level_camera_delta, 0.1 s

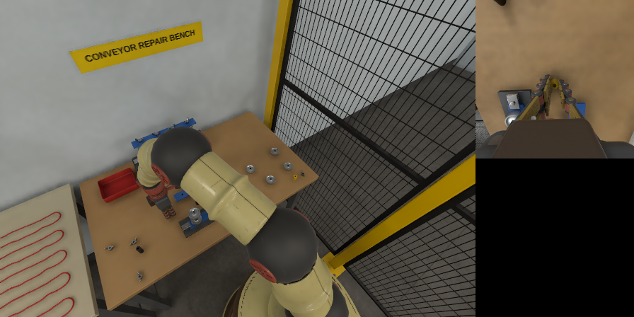R -302 912 414, 0 100 0, -54 1 84, 16. Base. Camera 937, 0 79 62, 100 0 0

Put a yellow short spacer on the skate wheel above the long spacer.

R500500500500500500493 B500500500
